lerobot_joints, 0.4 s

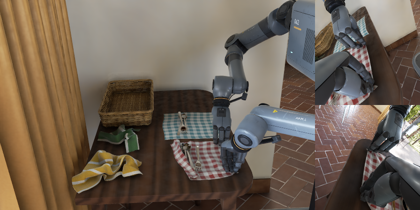R joints 38 50 -77 122 43 -43 5, 388 14 22, 1 0 -100, 22 98 0, 0, tips 15 37 124, 23 47 124, 6 49 125, -13 48 121. L joints -1 61 -30 126 72 -54 -41, 387 180 22, 0 -1 -100, -21 98 -1, 0, tips 17 -44 123, 24 -56 125, 6 -47 125, -13 -47 121. Torso joints 660. Base. Camera 647 1064 648, -1 -92 -40, -100 3 -4
{"right_j1.pos": 37.6, "right_j2.pos": 49.8, "right_j3.pos": -76.8, "right_j4.pos": 121.8, "right_j5.pos": 43.2, "right_j6.pos": -42.8, "right_j7.pos": 5.3, "right_grip.pos": 0, "right_thumb_x.pos": 15.2, "right_thumb_y.pos": 36.5, "right_thumb_z.pos": 124.4, "right_index_x.pos": 23.5, "right_index_y.pos": 47.4, "right_index_z.pos": 123.8, "right_middle_x.pos": 5.6, "right_middle_y.pos": 49.1, "right_middle_z.pos": 125.0, "right_ring_x.pos": -12.6, "right_ring_y.pos": 47.7, "right_ring_z.pos": 120.9, "left_j1.pos": -1.2, "left_j2.pos": 61.4, "left_j3.pos": -30.4, "left_j4.pos": 126.2, "left_j5.pos": 72.3, "left_j6.pos": -54.5, "left_j7.pos": -41.2, "left_grip.pos": 0, "left_thumb_x.pos": 16.5, "left_thumb_y.pos": -43.5, "left_thumb_z.pos": 123.4, "left_index_x.pos": 24.3, "left_index_y.pos": -55.8, "left_index_z.pos": 124.9, "left_middle_x.pos": 5.6, "left_middle_y.pos": -47.2, "left_middle_z.pos": 124.8, "left_ring_x.pos": -12.6, "left_ring_y.pos": -47.2, "left_ring_z.pos": 121.1, "t1.pos": 659.9, "forward.pos": 0.0, "left.pos": 0.0, "turn_left.pos": 0.0}

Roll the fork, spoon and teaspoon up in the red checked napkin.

{"right_j1.pos": 37.1, "right_j2.pos": 49.6, "right_j3.pos": -77.0, "right_j4.pos": 121.6, "right_j5.pos": 42.6, "right_j6.pos": -42.7, "right_j7.pos": 5.4, "right_grip.pos": 1, "right_thumb_x.pos": 18.9, "right_thumb_y.pos": 61.1, "right_thumb_z.pos": 115.0, "right_index_x.pos": 22.6, "right_index_y.pos": 37.0, "right_index_z.pos": 119.4, "right_middle_x.pos": 5.6, "right_middle_y.pos": 41.6, "right_middle_z.pos": 121.1, "right_ring_x.pos": -13.1, "right_ring_y.pos": 48.3, "right_ring_z.pos": 120.9, "left_j1.pos": -1.4, "left_j2.pos": 61.3, "left_j3.pos": -30.7, "left_j4.pos": 126.1, "left_j5.pos": 71.9, "left_j6.pos": -54.3, "left_j7.pos": -41.2, "left_grip.pos": 0, "left_thumb_x.pos": 19.7, "left_thumb_y.pos": -62.6, "left_thumb_z.pos": 115.4, "left_index_x.pos": 23.0, "left_index_y.pos": -43.9, "left_index_z.pos": 120.5, "left_middle_x.pos": 5.6, "left_middle_y.pos": -41.5, "left_middle_z.pos": 121.7, "left_ring_x.pos": -13.1, "left_ring_y.pos": -47.9, "left_ring_z.pos": 121.1, "t1.pos": 660.0, "forward.pos": 0.0, "left.pos": 0.0, "turn_left.pos": 0.0}
